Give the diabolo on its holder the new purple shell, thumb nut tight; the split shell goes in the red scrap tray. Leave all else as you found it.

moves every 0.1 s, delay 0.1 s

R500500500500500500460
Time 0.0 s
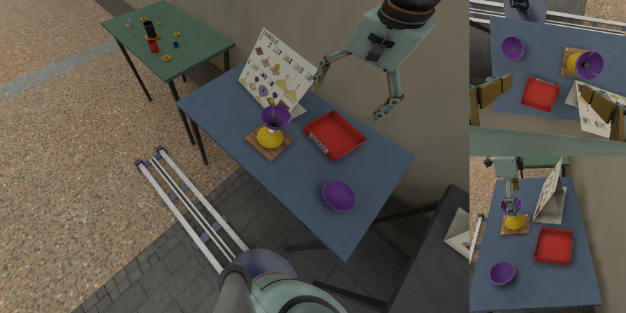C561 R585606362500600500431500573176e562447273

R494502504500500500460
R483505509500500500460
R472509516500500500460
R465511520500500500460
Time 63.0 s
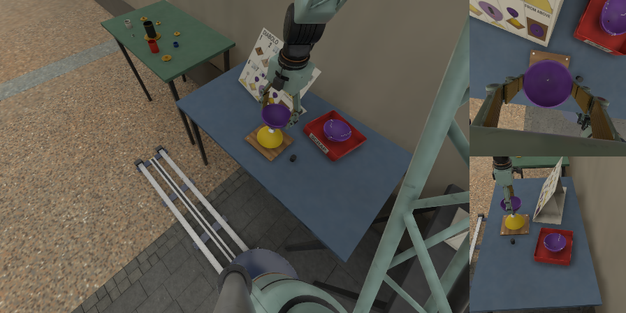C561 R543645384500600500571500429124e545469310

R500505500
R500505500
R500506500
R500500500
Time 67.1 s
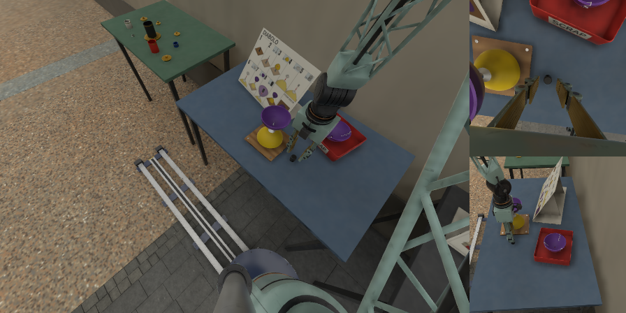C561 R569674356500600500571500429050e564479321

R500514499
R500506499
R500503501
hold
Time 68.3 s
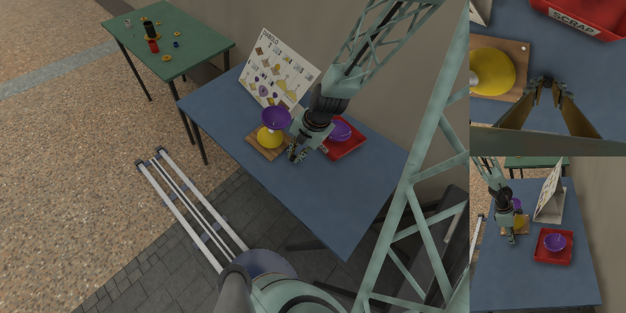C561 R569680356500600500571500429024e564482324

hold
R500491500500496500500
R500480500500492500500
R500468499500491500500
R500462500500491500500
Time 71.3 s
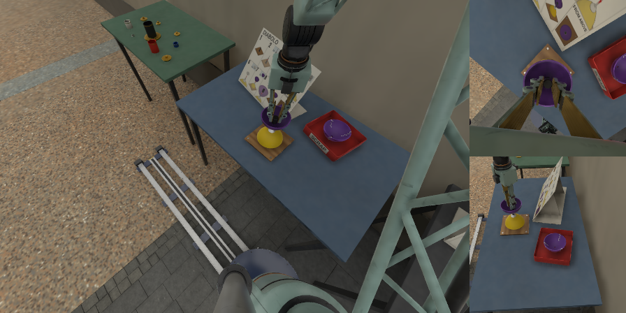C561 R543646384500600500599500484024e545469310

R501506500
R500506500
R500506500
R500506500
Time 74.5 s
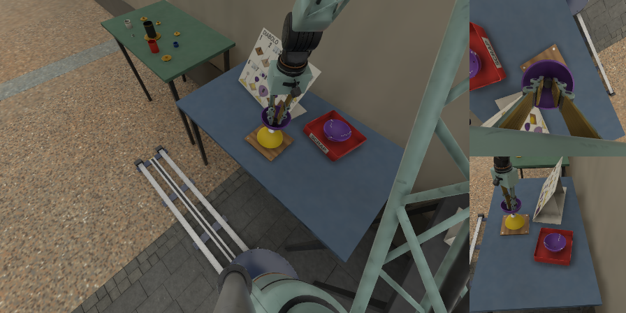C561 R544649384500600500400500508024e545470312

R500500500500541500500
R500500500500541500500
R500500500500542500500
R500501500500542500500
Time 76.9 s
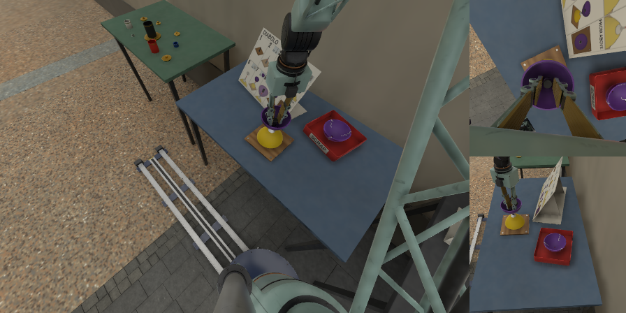C561 R543649384500600500598500520035e545471312

R500499500500499500500
R500500500500487500500
R500500500500471500500
R500500500500461500500
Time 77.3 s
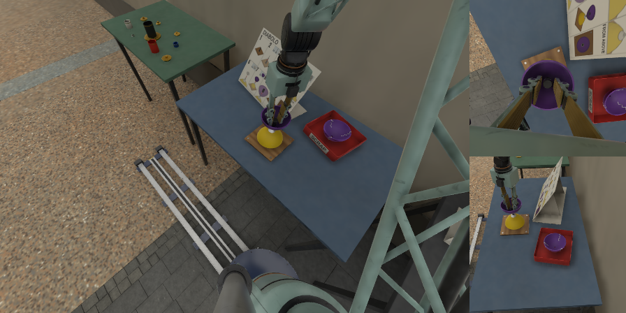C561 R544649384500600500592500540035e545471312

R500500500500458500500
R500500500500458500500
R500500500500458500500
R500500500500459500500
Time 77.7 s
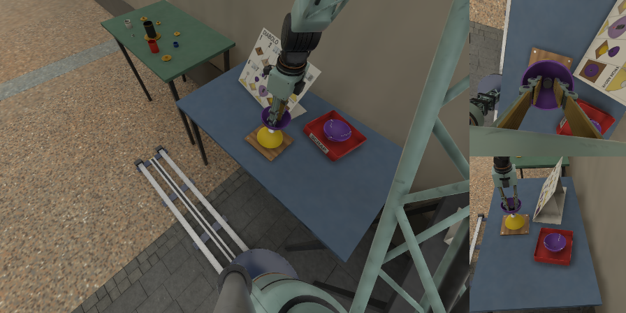C561 R543649384500600500557500582035e545471312

R501500500500459500500
R501500500500459500500
R500500500500458500500
R500500500500458500500
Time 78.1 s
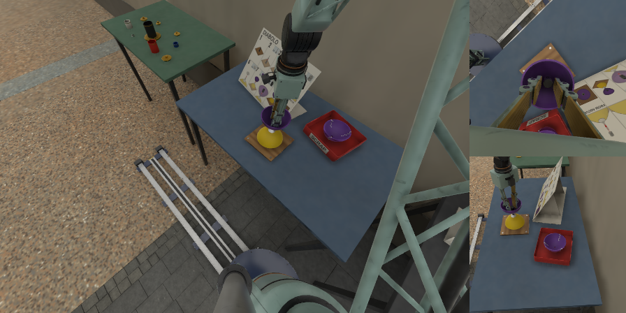C561 R544649384500600500490500600035e545470312

R500500500500459500500
R500500500500459500500
R500500500500459500500
R500500500499459500500
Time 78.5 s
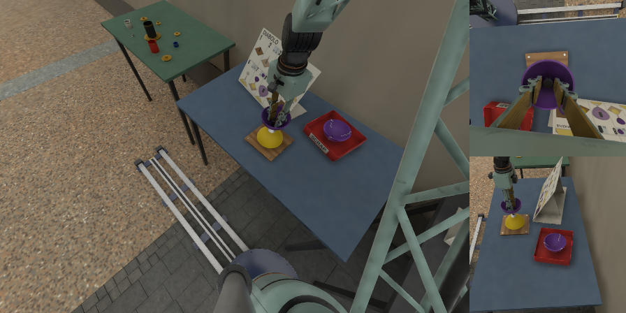C561 R544649384500600500434500575035e545470312

R500500500500459500500
R500500500500459500500
R500500499500458500500
R500500500500458500500
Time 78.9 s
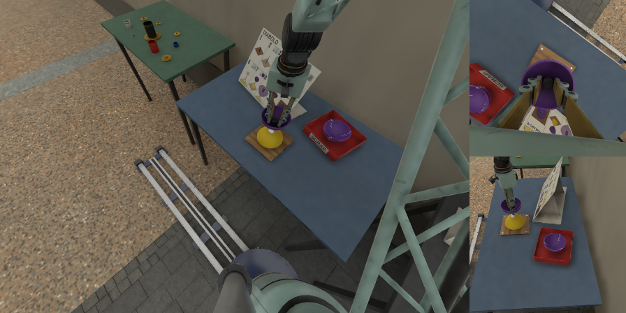C561 R544649384500600500403500523035e545471312

R500500500500459500500
R500500500500459500500
R500500500500459500500
R500500500500459500500
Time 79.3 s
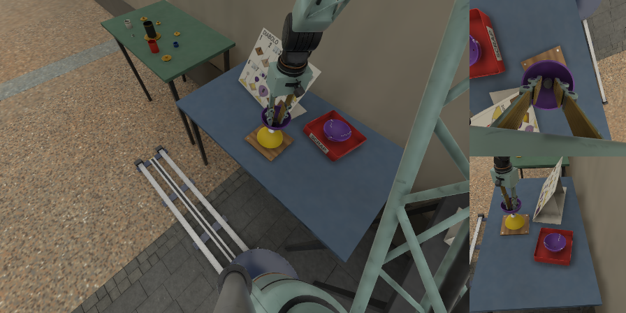C561 R544649384500600500405500469035e545471312

R500500500500458500500
R500500500500458500500
R500500500500459500500
R500500500500459500500
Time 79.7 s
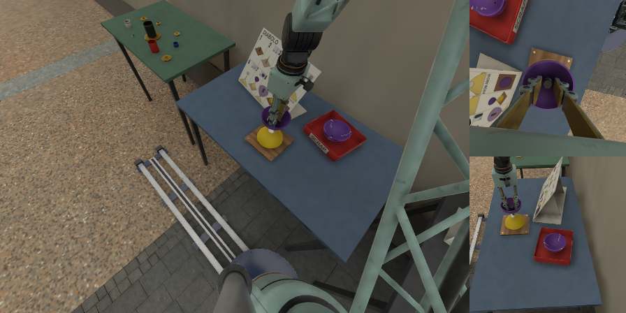C561 R544649384500600500441500419035e545471312

R500500500500459500500
R500500500500459500500
R500500500500458500500
R500500500500458500500
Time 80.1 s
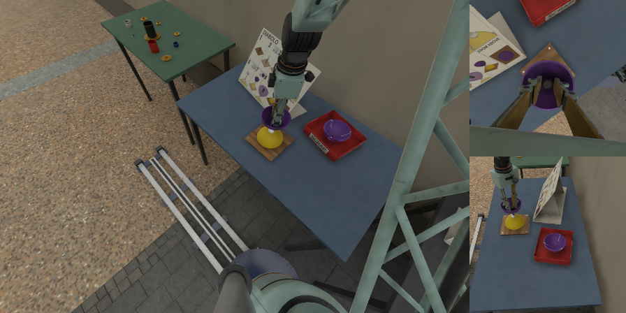C561 R544649384500600500507500400035e545471312

R500500500500459500500
R500500500500459500500
R500500500500459500500
R500500500500459500500
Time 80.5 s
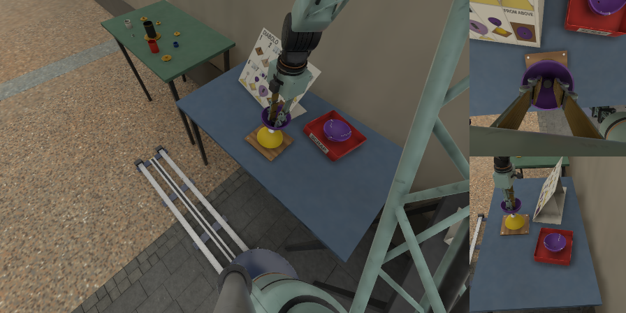C561 R544649384500600500558500418035e545471312

R500500500500459500500
R500500500500458500500
R500500500500460500500
R500500500500474500500
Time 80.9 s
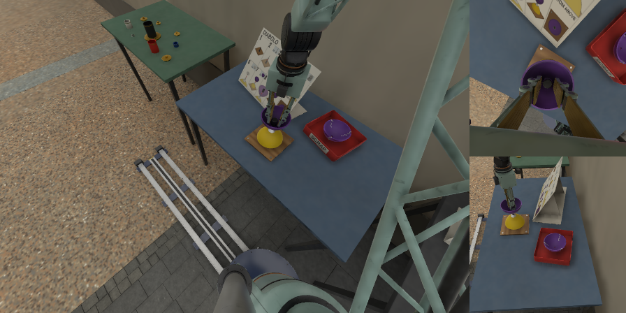C561 R544649384500600500597500474035e545471312

hold
hold
hold
R500500500500500501465
hold
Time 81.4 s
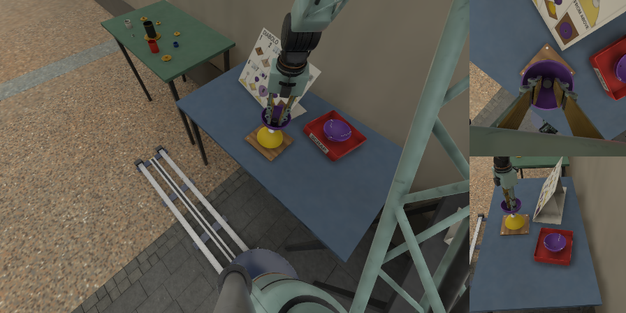C561 R544649384500600500598500482035e545471312

hold
hold
hold
hold
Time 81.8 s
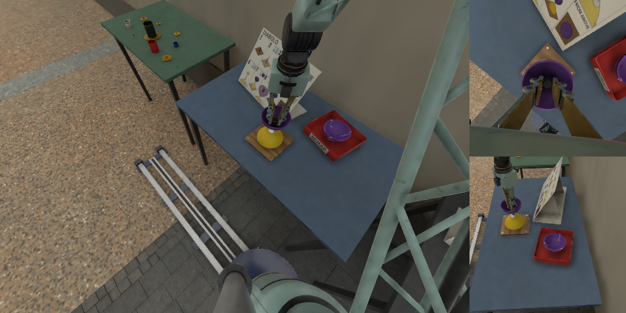C561 R544649384500600500598500483024e545471312

R500500500500508500500
R500500500500524500500
R500500500500537500500
R500500500500542500500
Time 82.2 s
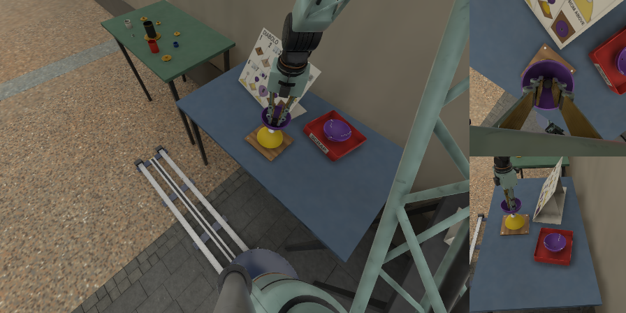C561 R544649384500600500592500460024e545471312

R500500500500542499500
R500500500500541499500
R501500500500541500500
R501500500500541500500
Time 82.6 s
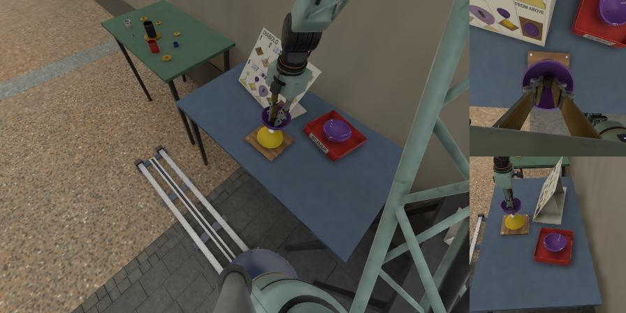C561 R544649384500600500551500414024e545471312

R500500500500542500500
R500500500500542499500
R500500500500541500500
R500500500500541500500
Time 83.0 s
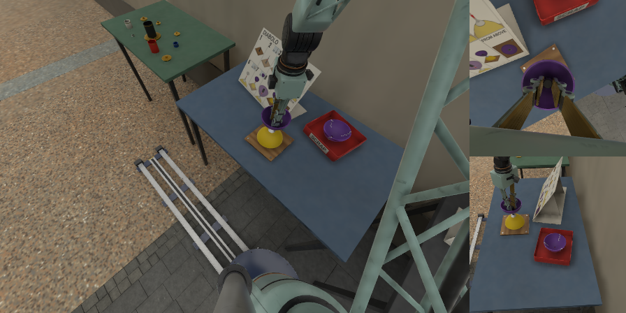C561 R544649384500600500491500400024e545470312

R500500500499541500500
R500500500499542500500
R500500500500542500500
R500500499500541500500
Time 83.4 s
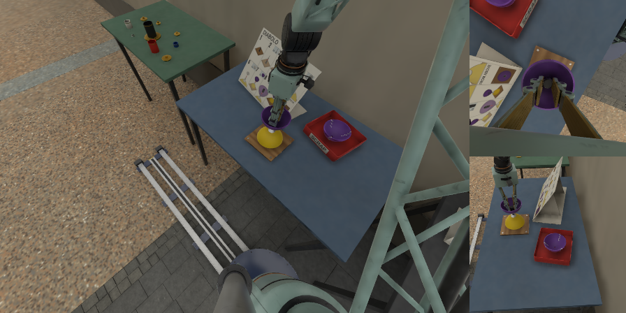C561 R544649384500600500434500425024e545471312

R500500499500541500500
R500500500500542500500
R500500500500542500500
R500500500499541500500
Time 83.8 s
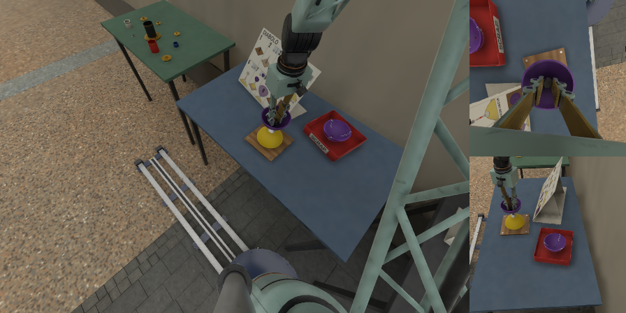C561 R544649384500600500403500477024e545470312

R500500500500541500500
R500501500500542500500
R500501500500542500500
R501501500500541500500
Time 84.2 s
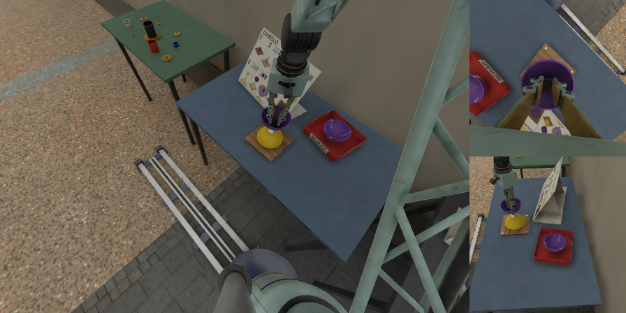C561 R544649384500600500408500539024e545471313

R500501500500541500500
R500501500500541500500
R500501500500541500500
R500501500500542500500
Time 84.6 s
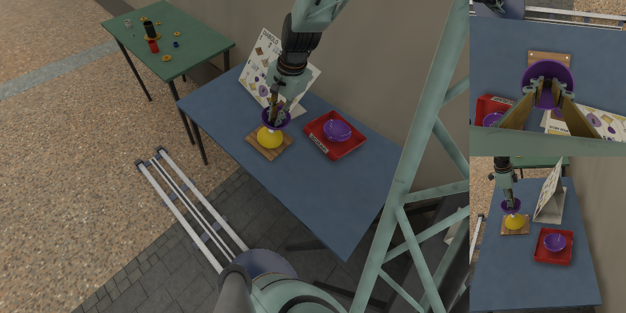C561 R544649384500600500447500585024e545471313

R500501500500542500500
R500501500500541500500
R500501500500541500500
R500501500500542500500
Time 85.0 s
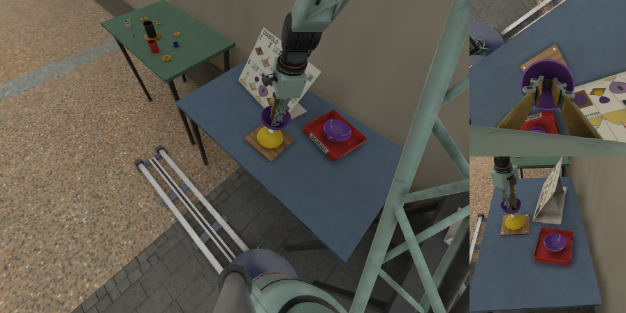C561 R544649384500600500507500600024e545471313

R500501500500542500500
R500501500500541500500
R500501500500541500500
R500501500500541500500
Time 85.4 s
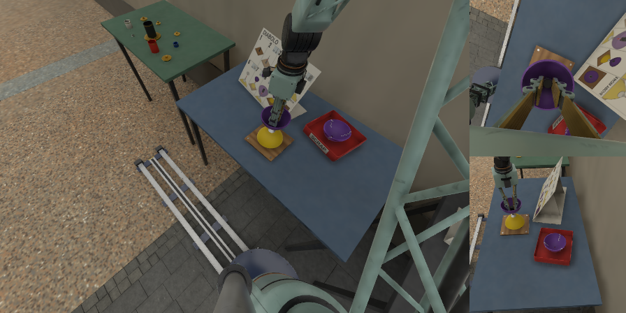C561 R544649384500600500564500577024e545471313

R500501500500542500500
R500501500500542500500
R500501500500531500500
hold
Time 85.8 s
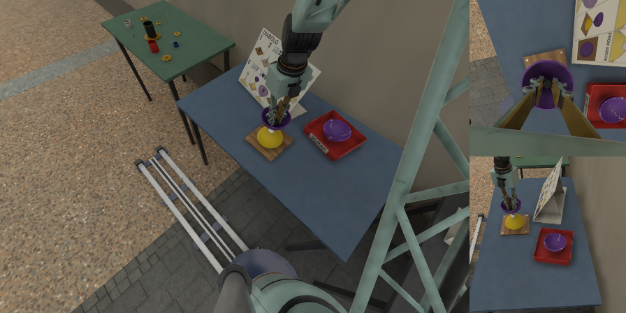C561 R544649384500600500595500532024e545471312

hold
R500501500500500500511
hold
hold
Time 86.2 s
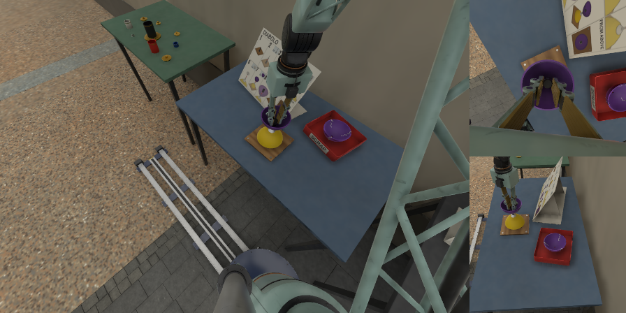C561 R544649384500600500598500521031e545471312

hold
hold
R500500500500489500500
R500500500500472500500
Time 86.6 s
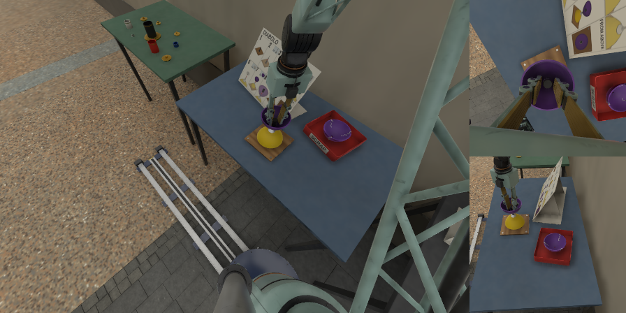C561 R544650384500600500596500527035e545471312

R500500500500461500500
R500499500500459500500
R500499500500459500500
R500500500500458500500
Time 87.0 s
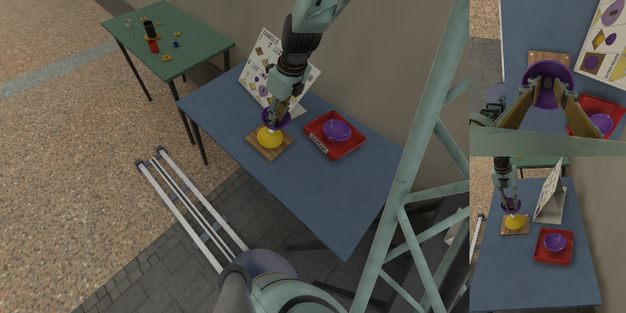C561 R544649384500600500565500576035e545471312

R500501501500458500500
R500500500500459500500
R500499500500459500500
R500499500500459500500
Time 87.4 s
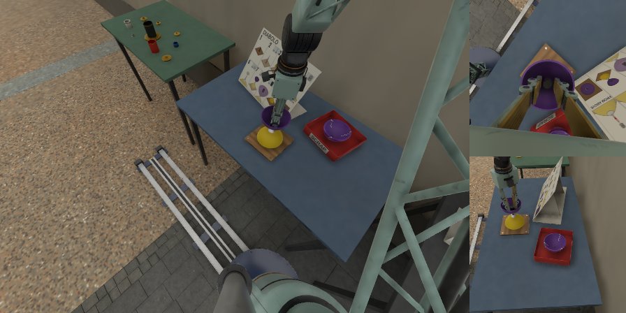C561 R543649384500600500508500600035e545471313

R500500500500459500500
R500501500500459500500
R500500500500458500500
R500500500500458500500
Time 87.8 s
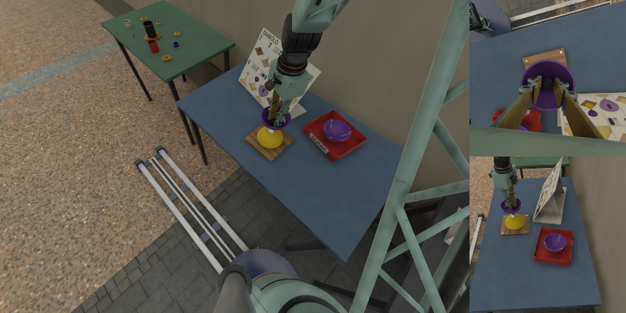C561 R543649384500600500448500586035e545471313

R500500500500459500500
R501500500500459500500
R500500500500459500500
R500499500500459500500
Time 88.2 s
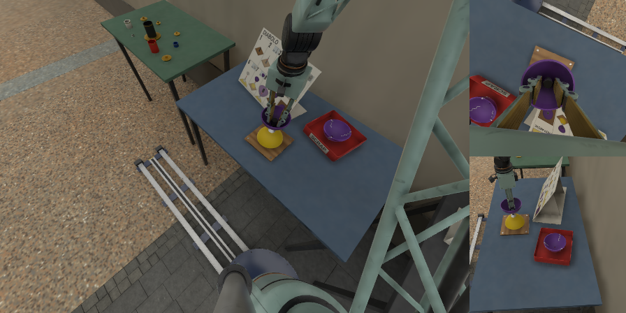C561 R544649384500600500408500539035e545471313

R500500500500458500500
R500500500500458500500
R500500500500459500500
R500500500500459500500
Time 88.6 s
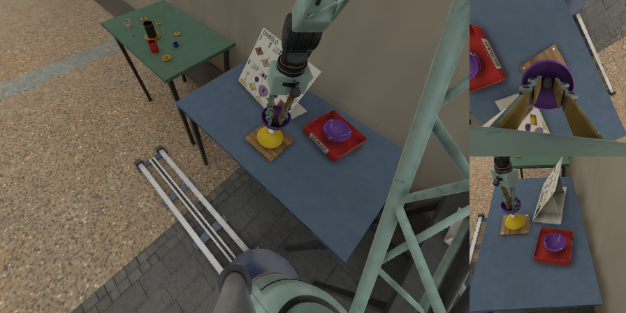C561 R544649384500600500402500478035e545471313

R500500500500459500500
R500500500500459500500
R500500500500459500500
R500500500500458500500
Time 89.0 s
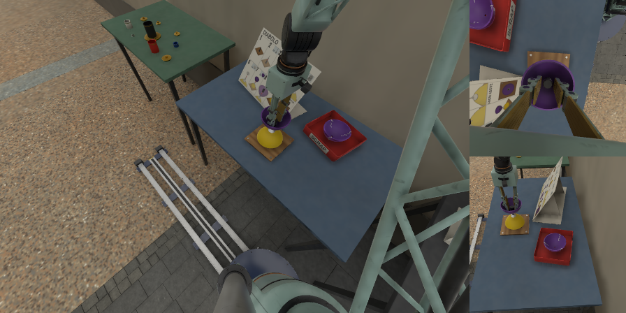C561 R544649384500600500433500425035e545471313

R500500500500458500500
R500500500501459500500
R500500500500459500500
R500499500500459500500
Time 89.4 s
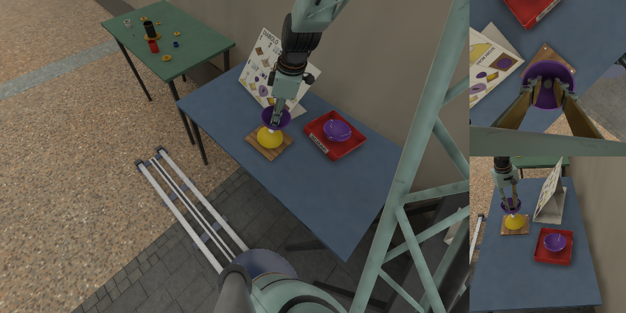C561 R544649384500600500490500401035e545471313

R500500500500459500500
R500500499500459500500
R500500500500458500500
R500500500500458500500
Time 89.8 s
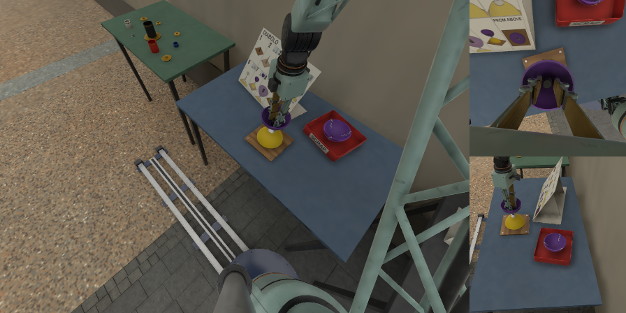C561 R544649384500600500550500413035e545471312

R500500500500459500500
R500500500500459500500
R500500500500459500500
R500500500500460500500
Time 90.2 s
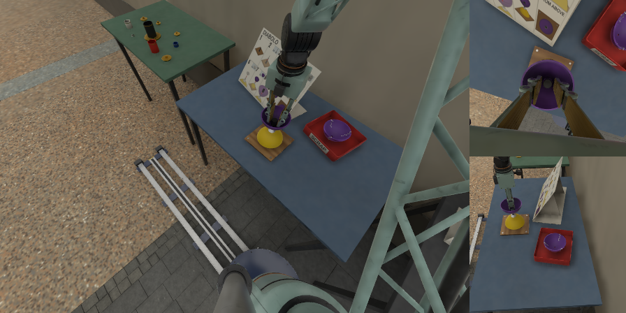C561 R544649384500600500591500458035e545471312

R500500500500473500500
R500500500500489500500
hold
hold
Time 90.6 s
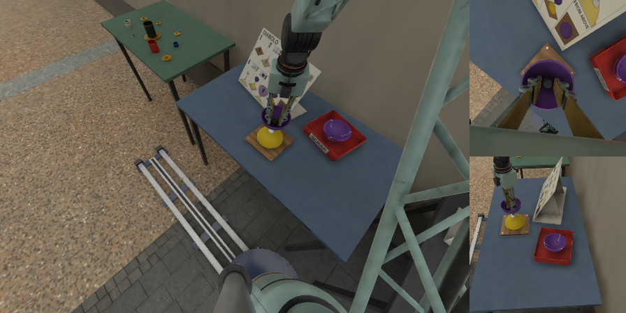C561 R544649384500600500598500482035e545471312

R500500500500501500464
hold
hold
hold
hold
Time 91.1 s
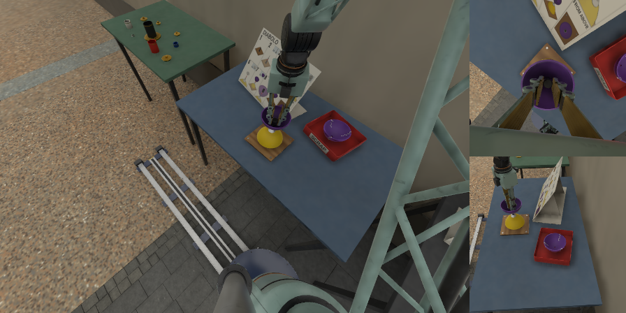C561 R544649384500600500598500482024e545471312

hold
R500500500500501500500
R500500500500514500500
R500500500500530500500
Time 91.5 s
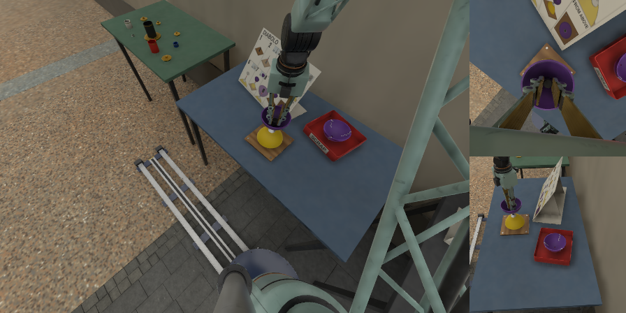C561 R544649384500600500597500474024e545471312

R500500500500539500500
R500500500500541500500
R501500500500542500500
R501500500500542500500
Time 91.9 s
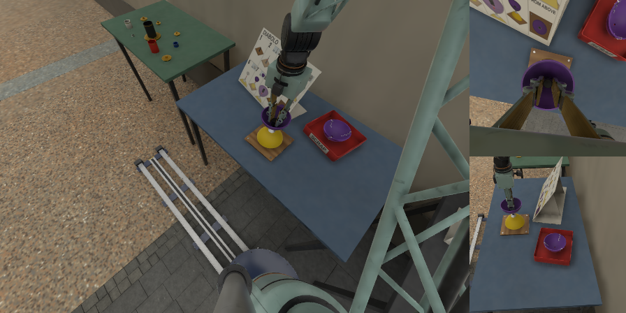C561 R544649384500600500564500424024e545471312

R500500500500541500500
R500500500500541500500
R500500500500542500500
R501500500500542500500
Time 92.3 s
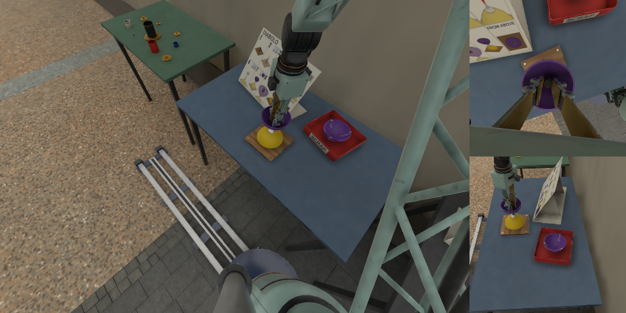C561 R543649384500600500508500400024e545471313

R501500500500541500500
R501500500500541499500
R500500500500541499500
R500500500500541499500
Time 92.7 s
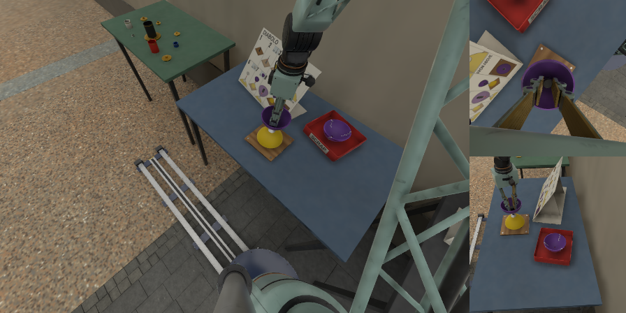C561 R544649384500600500448500414024e545471312

R500500500500542500500
R501500500500542500500
R501500500500541500500
R500500500500541499500
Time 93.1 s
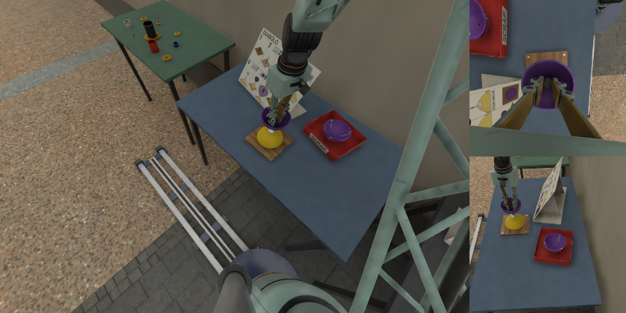C561 R544649384499600500408499461024e545471312

R500500500500542499500
R500500500500542499500
R501500500500541500500
R501500500500541500500
